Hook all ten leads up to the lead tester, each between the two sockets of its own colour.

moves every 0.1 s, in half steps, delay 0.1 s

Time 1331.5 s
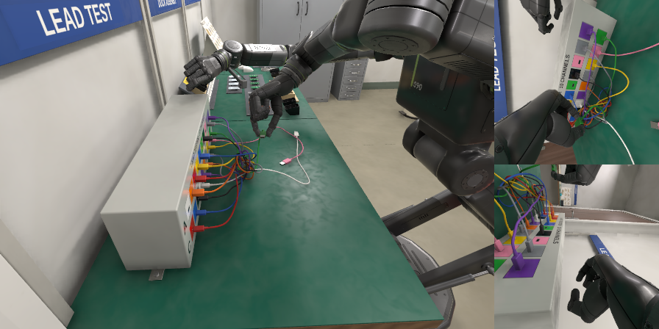C534 R451562441419547466517463409006t517532606i518562608m506543574r490540566l479539559e555552510 L508574396491582443599500483003t515466624i516441625m506455562r490457556l478458551e551505346

L493498496500532500500
L493498498502532499500
L493496498502530499500
L495496497502528499500
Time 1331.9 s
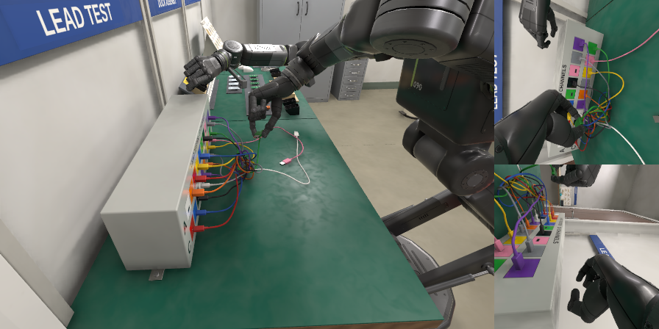C534 R451562441419547466517462409006t517532606i518562608m506543574r490540566l479539559e555552510 L505574396478582447592500462003t515466624i516441625m506455562r490457556l478458551e552505339

L497496497501518502500
hold
hold
hold
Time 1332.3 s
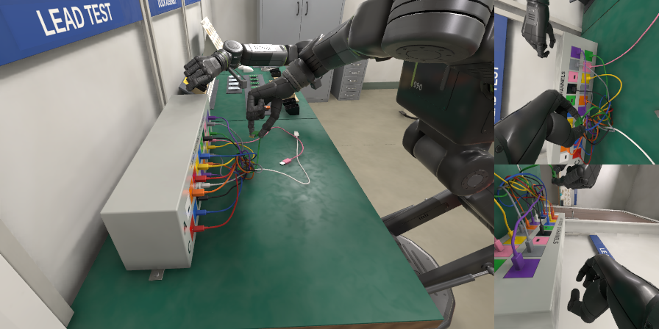C534 R452562441419547466517463409006t517532606i518562608m506543574r490540566l479539559e555552510 L504574396471582450587500450003t515466623i516441625m506455562r490457556l478458551e553506334

L502498499500506500500
L499498498500510500500
L499498498500508500500
L501498498t504474489
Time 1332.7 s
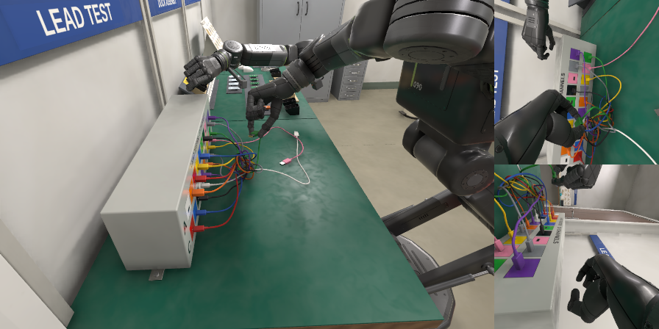C534 R451562441419547466517462409006t517532606i518562608m506543574r490540566l479539559e555552510 L503574396469582451585500447003t515466623i516441625m506455562r490457556l478458551e554506333

hold
hold
R504494478 L497500497500510500500
R505492455499498502500 L491504497500518500500t503473488i505528486
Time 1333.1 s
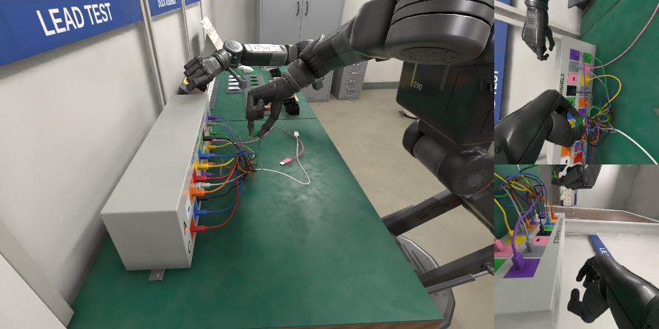C534 R451562441419547466517462409006t517532606i518562608m506543574r490540566l479539559e555552510 L503574396469582452584500446003t516466624i516441625m506455562r490457556l478458551e554506333

R508490431499498504500e484496476 L486508494500526500500
R509490420500498506500e483496472 L484510494502532499500
R509488420500498506500e482496470 L483508493502534499500
R510492428499498504500e482500468 L484510494500536500500
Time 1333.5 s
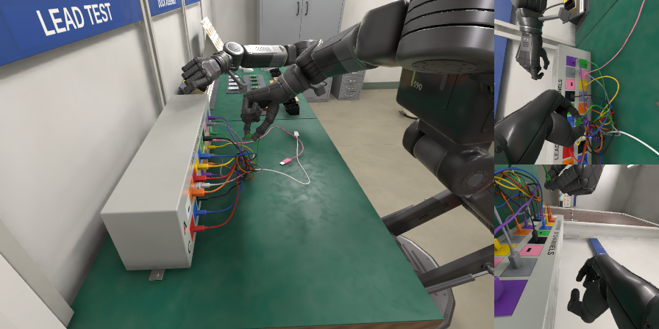C534 R452560428418544464519462409006t517532606i518562608m506543574r490540566l479539559e553551506 L500576396461582459572500431003t516466624i517441625m506455562r490457556l478458551e555508328

R508492445499498504500e486500475 L482508495501536502500
R507492460 L480508496501536502500
R504496480 L482510495502536499500
L482510495501536498500e511498482
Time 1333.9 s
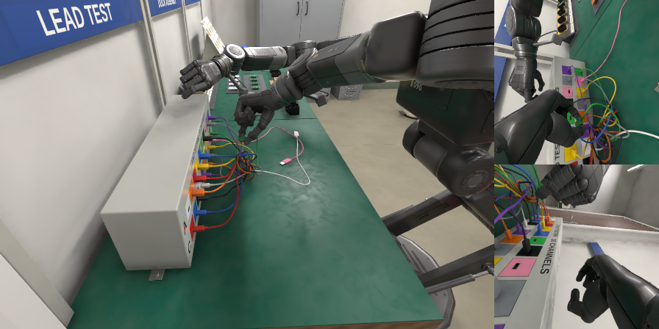C534 R453559418417542463521463410006t517532606i518562608m506543574r490540566l479539559e550551501 L495578395451582469553500415003t516466624i517441625m506455562r490457556l478458551e557510321

R502498499 L480510496502534499500
L476508497502534499500
L476510497504530499500
L474506497504526499500
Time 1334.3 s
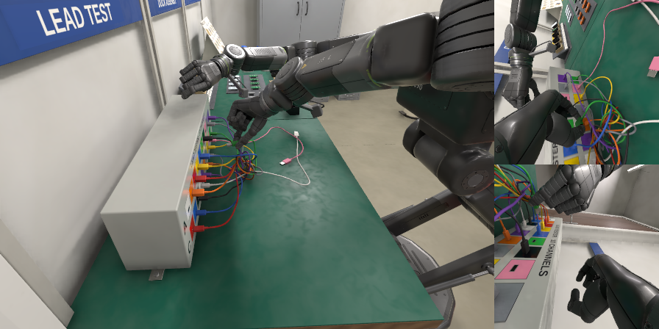C534 R453559417417542463521463410006t517532606i518562608m506543574r490540566l479539559e550551501 L491581395447583482532500405003t516466624i517441625m506455562r490457556l478458551e559510318

L470506499506522498500e497498509
L466504498508522498500e489520505
L461504497508522498500
L461504497510520497500
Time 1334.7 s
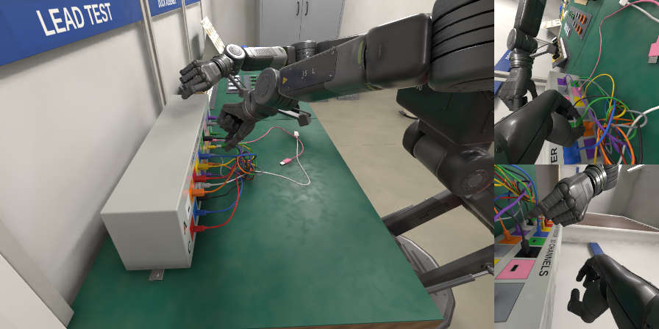C534 R453559417417542463521463410006t517532606i518562608m506543574r490540566l479539559e550551501 L484582395446584494517504401003t516466624i517441625m506455562r490457556l478458551e558510319

L470504499508518498500
L479504498506514498500
L489500499504510499500
L498498501502504499500
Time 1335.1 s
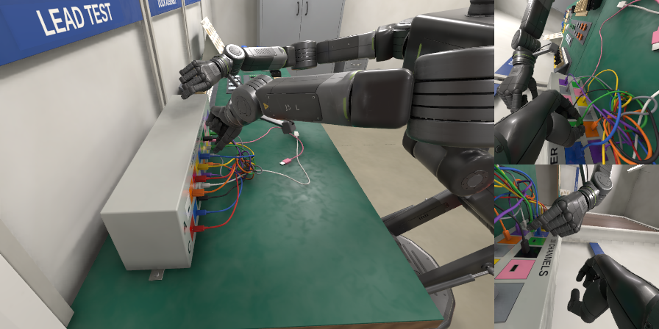C534 R453559417417543463521463410006t517532606i518562608m506543574r490540566l479539559e550551501 L478583395448585504506509401003t516466624i517441625m506455562r490457556l478458551e556524316

hold
hold
Lt504473489
L502498499
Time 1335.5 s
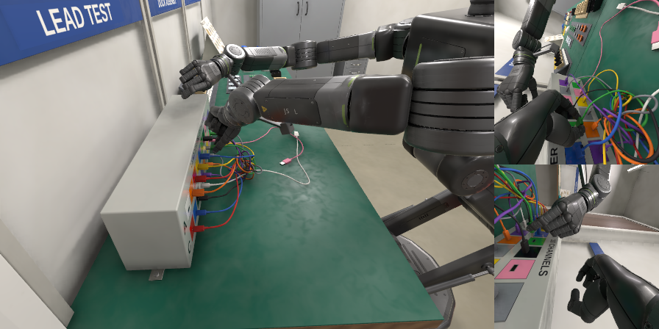C534 R453559417417542463521463410006t517532606i518562608m506543574r490540566l479539559e550551501 L478583395448585505505509401003t516466624i517441625m506455562r490457556l478458551e556526316

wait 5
R502498501
hold
hold
hold
L501498502496502507500
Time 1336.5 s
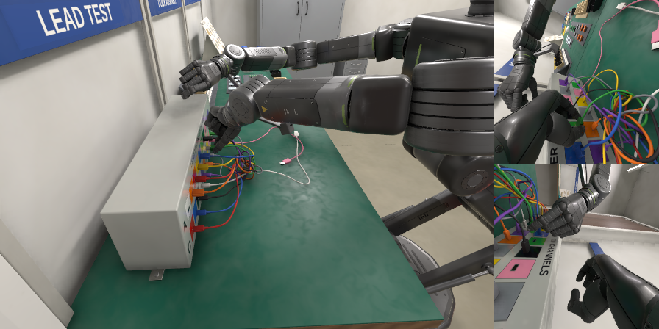C534 R453559417417542463521463410006t517532606i518562608m506543574r490540566l479539559e550551501 L478583395448585505505509401003t516466624i517441625m506455562r490457556l478458551e556526316

L499500502493502512500
L497498505495502510500
L495496506
L495496504
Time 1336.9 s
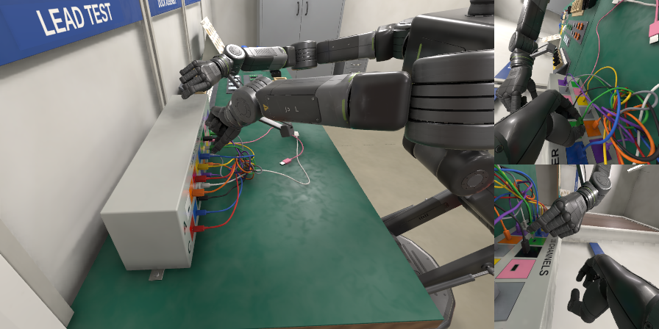C534 R453559417417542463521463410006t517532606i518562608m506543574r490540566l479539559e550551501 L477583396443582503504506400003t516466624i517441625m506455562r490457556l478458551e556524317

L496498501
L496498499
Lt505472488
L498496499
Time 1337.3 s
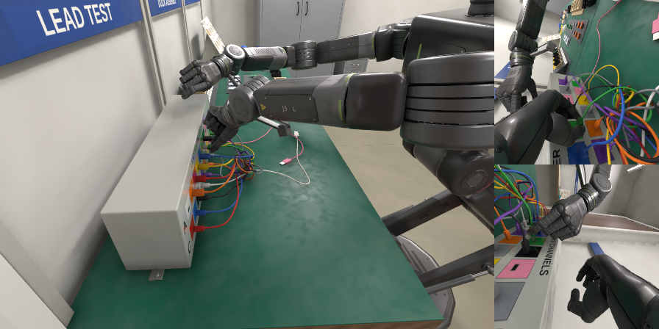C534 R453559418417542463521463410006t517532606i518562608m506543574r490540566l479539559e550551501 L475583396443582503504506400003t516466624i517441625m506455562r490457556l478458551e556525317

L498496501
L498498499
L498498499
hold
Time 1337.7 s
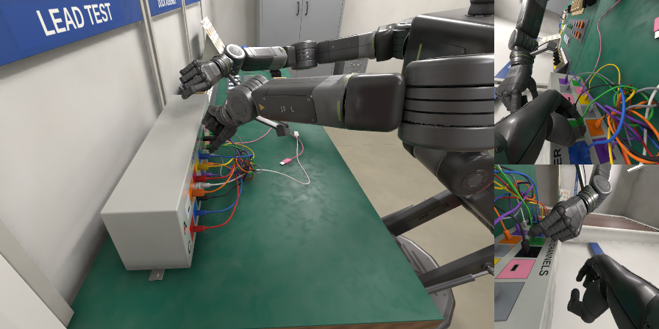C534 R453559417417542463521463410006t517532606i518562608m506543574r490540566l479539559e550551501 L475583396443582503503506400003t518466624i517442625m506455562r490457556l478458551e555526318

hold
Lt501472488
hold
L499498498
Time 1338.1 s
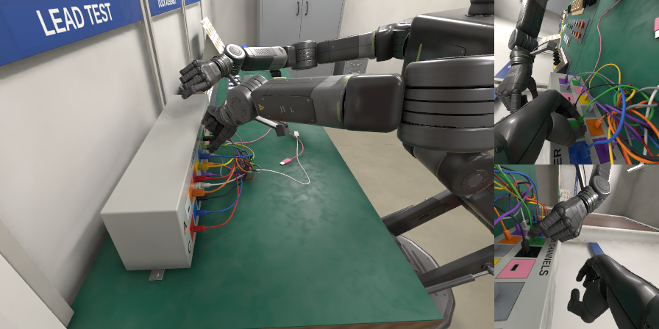C534 R453559418417542463521463410006t517532606i518562608m506543574r490540566l479539559e550551501 L475583396443582503503506400003t519466624i517442625m506455562r490457556l478458551e555526318

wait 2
L502498499e499496502
L504498501e501492502
L506498500t500472488
L507496502
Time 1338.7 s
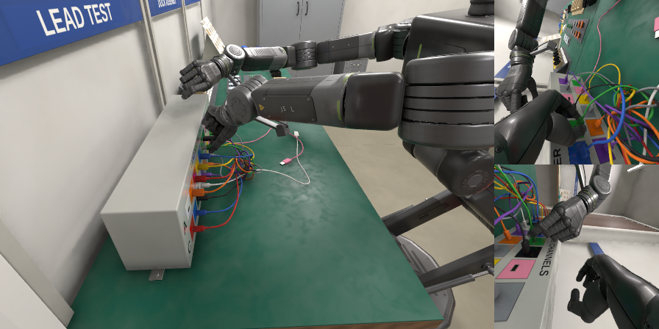C534 R453559417417543463521463410006t517532606i518562608m506543574r490540566l479539559e550551501 L475583396443582503504506400003t518466624i517442625m506455562r490457556l478458551e555525318

L507498502
hold
L504498501
hold
